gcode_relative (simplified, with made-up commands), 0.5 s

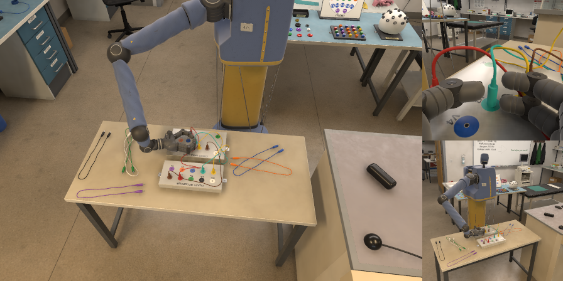R 590 -335 66, -30 94 -14, 95 30 1, 18, tips 0 -21 159, 15 19 160, -15 19 160. Base. Camera 1591 -226 1249, -64 -1 -77, -1 100 0

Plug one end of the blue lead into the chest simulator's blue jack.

G91 G1 X3.7 Y2.3 Z58.4 A-0.2 B-3.7 C0.9 S17.0
M100 (index) 0.0 -1.0 -0.2
